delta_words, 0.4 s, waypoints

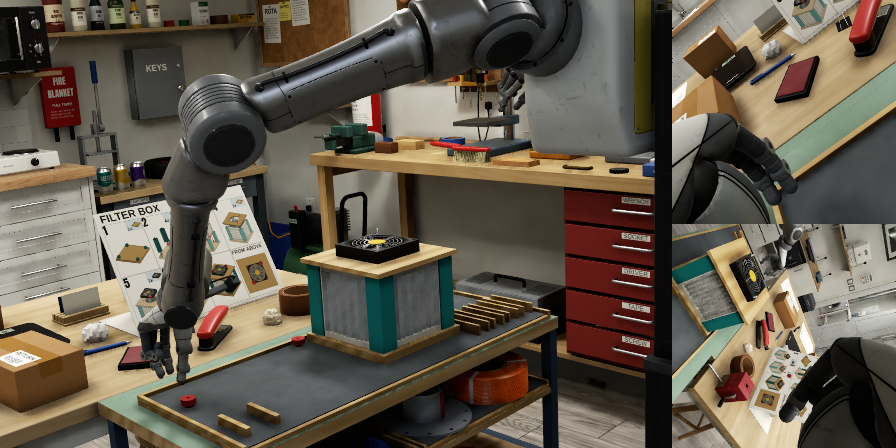R 406 185 2089, -39 82 41, -77 -5 -64, 25, tips 14 22 134, 16 80 135, 7 47 80, -11 43 71. L -324 547 1432, -1 100 0, 67 1 -74, 40, tips 14 -22 134, 26 -79 135, 7 -79 135, -11 -44 71. Base. Camera 617, -1 21 98, 100 7 0

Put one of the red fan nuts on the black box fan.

R right 0 tipaway 0 open 1t500500500i500500500m500500500r500500499 L right 23 near 14 tipaway 0 open 1t500500500i500499500m500500500r500500500 B500500500
